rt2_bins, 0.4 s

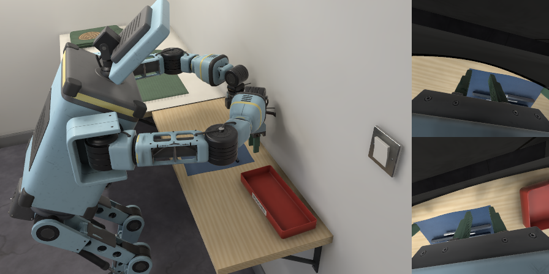R 599 -91 53, 0 -1 -100, -1 -100 1, 38. L 598 91 52, 0 0 -100, 2 -100 0, 38. Base. Camera 119 -1259 936, 21 81 -55, 96 -28 -5

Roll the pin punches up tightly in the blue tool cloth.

0 121 128 110 128 128 130 166 124 122 110 128 128 128 166 128 128 128
